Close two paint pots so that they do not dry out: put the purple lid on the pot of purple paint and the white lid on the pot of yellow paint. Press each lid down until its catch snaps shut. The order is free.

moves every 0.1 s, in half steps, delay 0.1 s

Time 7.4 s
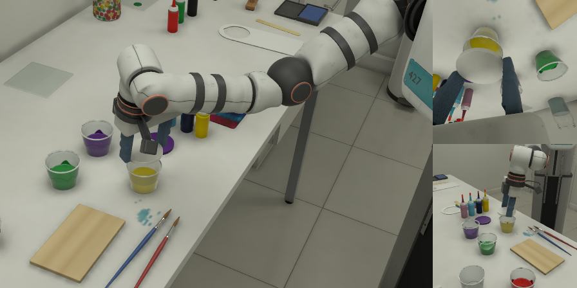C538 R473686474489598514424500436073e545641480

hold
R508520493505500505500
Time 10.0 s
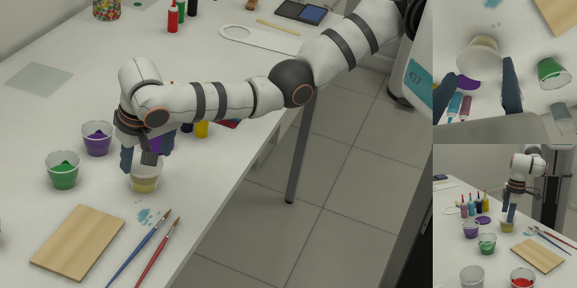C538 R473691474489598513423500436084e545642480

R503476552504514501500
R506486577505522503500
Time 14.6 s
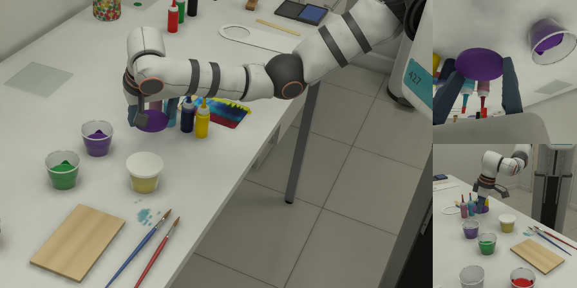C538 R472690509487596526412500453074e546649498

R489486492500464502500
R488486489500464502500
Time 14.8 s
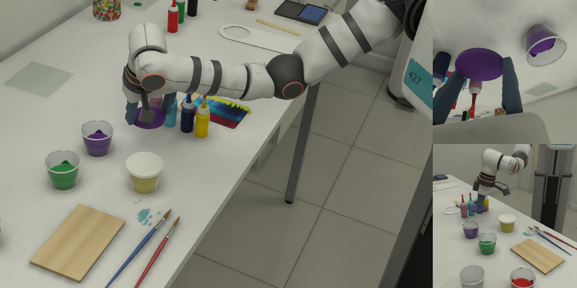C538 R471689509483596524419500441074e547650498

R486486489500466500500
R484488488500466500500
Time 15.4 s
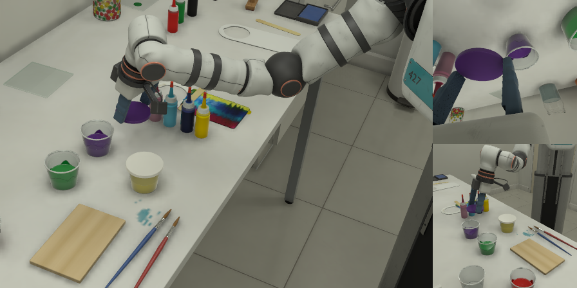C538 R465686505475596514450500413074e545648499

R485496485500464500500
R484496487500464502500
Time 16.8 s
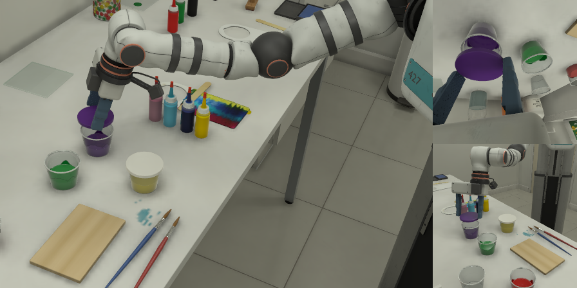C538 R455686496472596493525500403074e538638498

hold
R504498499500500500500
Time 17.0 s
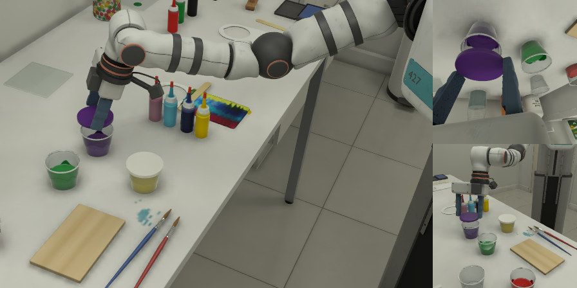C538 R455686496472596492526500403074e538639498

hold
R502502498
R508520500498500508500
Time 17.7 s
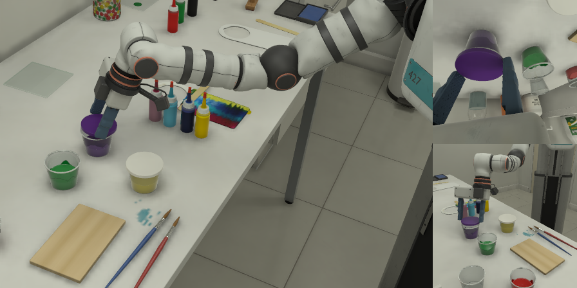C538 R457692497464593490526499403074e544647501

R493502494500500498500
R496502497504502491500
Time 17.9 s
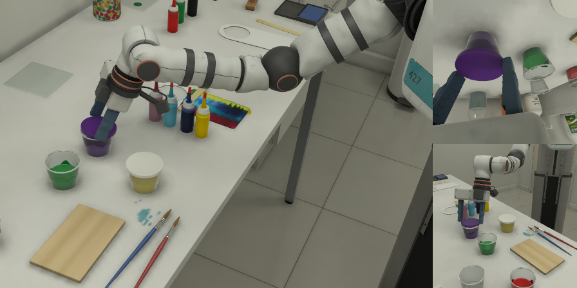C538 R456693496464593490526499403074e543646501

R500504498505502485500
R504508499502500488500
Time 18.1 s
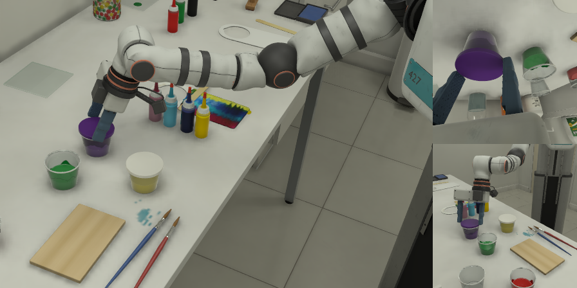C538 R455693496468594491525500403074e540641498

R504512499497500495500
R504518499495500497500
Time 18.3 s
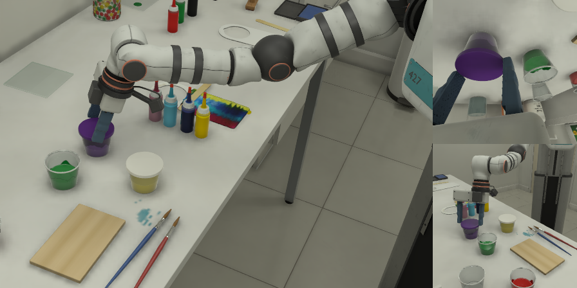C538 R455694496471595492525500403074e539639498

R504524499495500497500
R504526499495500497500
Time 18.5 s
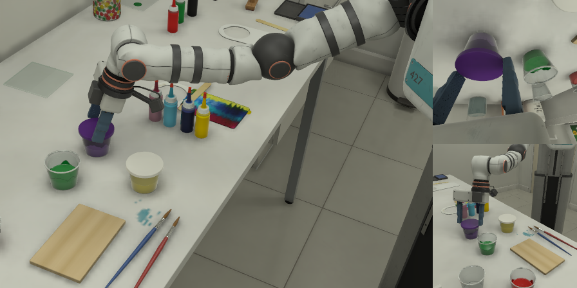C538 R455694496471595491525499403074e538639498

R505524497
hold
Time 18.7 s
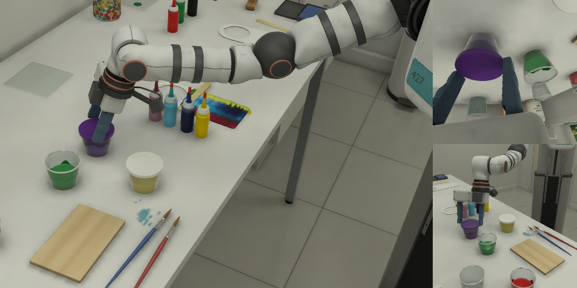C538 R455694496470595492525499403074e539639498

hold
R504512499497500495500
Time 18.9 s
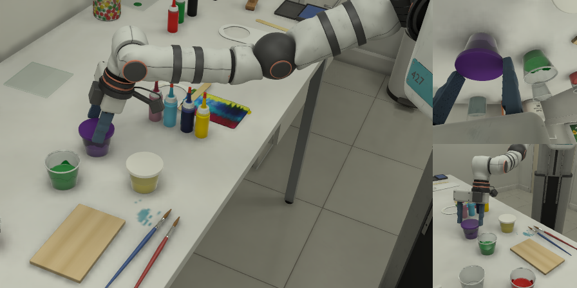C538 R455694496470595492525500403074e539639498

R504502499501500496510
R502500498
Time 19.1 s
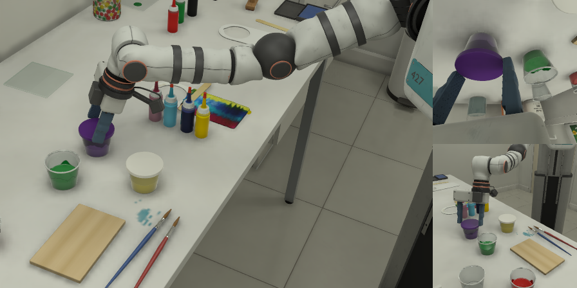C538 R455694496471595492525500403074e539640498

hold
hold
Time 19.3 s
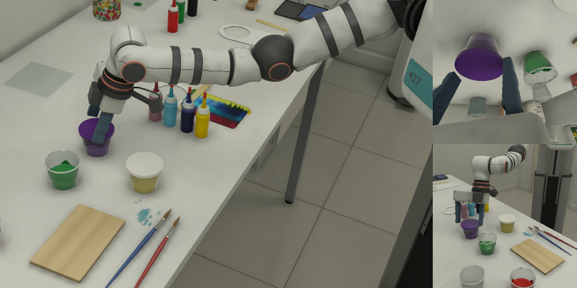C538 R455694496472596493525500403084e539639498

R504496499
R505488497
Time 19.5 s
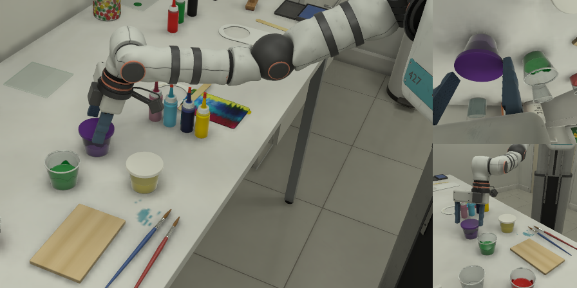C538 R455694496472596492525500403084e539639498

R505480495
R505470495
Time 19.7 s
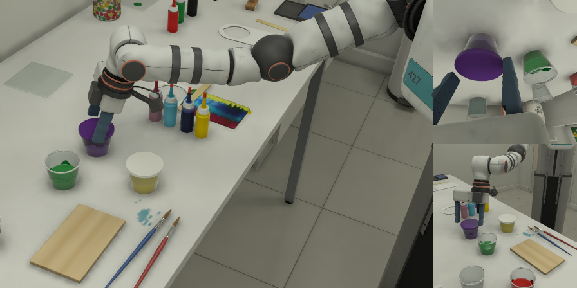C538 R456693496472596492525500403084e539640498

R507460497500500500512
R514444501
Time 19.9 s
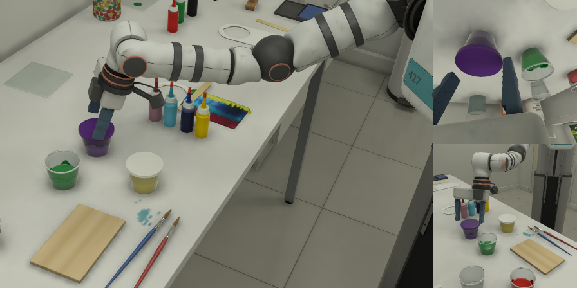C538 R456689495472596492525500403084e539640498

R522434501
R531440500
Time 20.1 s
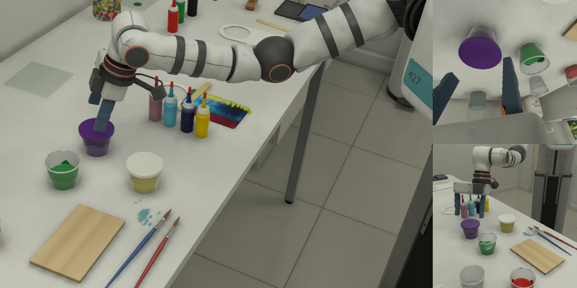C538 R458682496472596493525500403096e540642499

R535452499
R531470500
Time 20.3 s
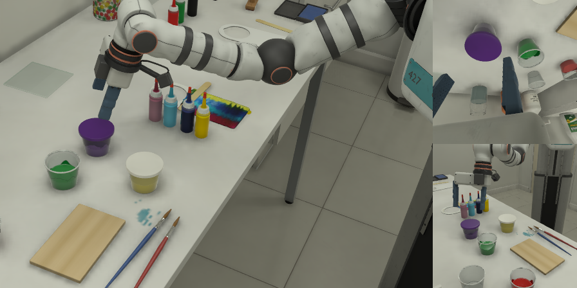C538 R461676496471596493525500403096e542644500

R522484501
hold
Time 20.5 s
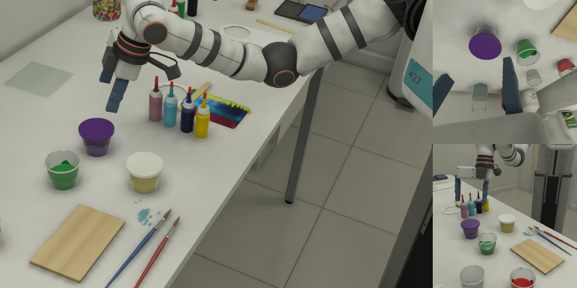C538 R464673496471596492525500403096e543646501

hold
hold
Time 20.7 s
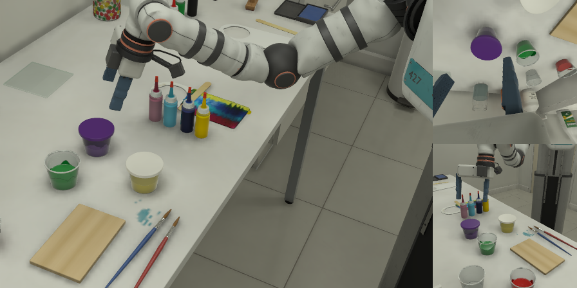C538 R464673496472596492525500403096e543646501

hold
R504498499
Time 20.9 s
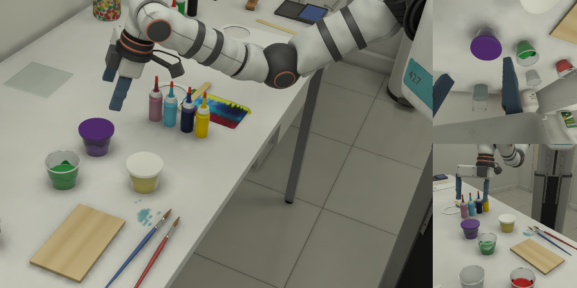C538 R464673496472596492525500403096e543646501

hold
hold
hold
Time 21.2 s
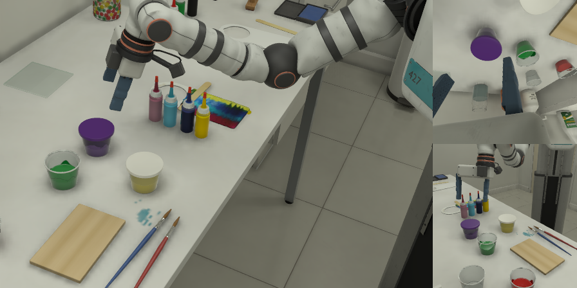C538 R465673496472596492525500403096e543646501

hold
hold
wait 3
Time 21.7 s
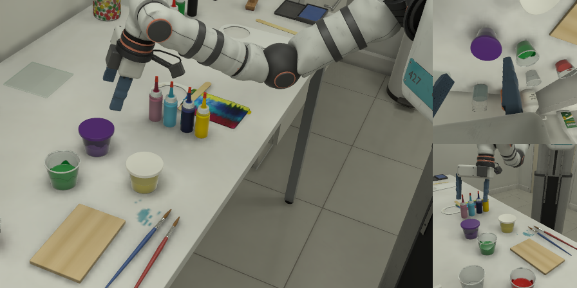C538 R465673496472596492525500403096e543646501

hold
hold
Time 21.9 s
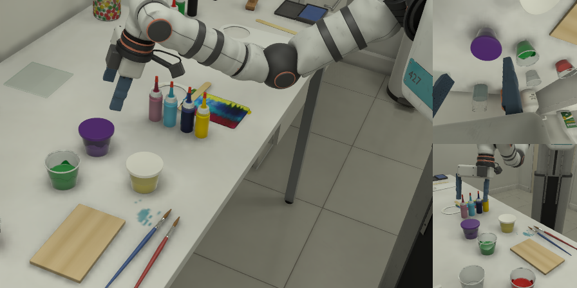C538 R465673496472596492525500403096e543646501

hold
hold
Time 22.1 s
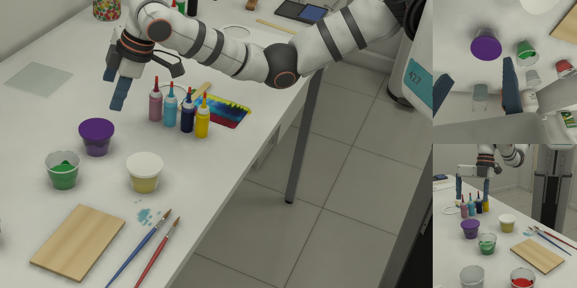C538 R465673496472596492525500403096e543646501

done
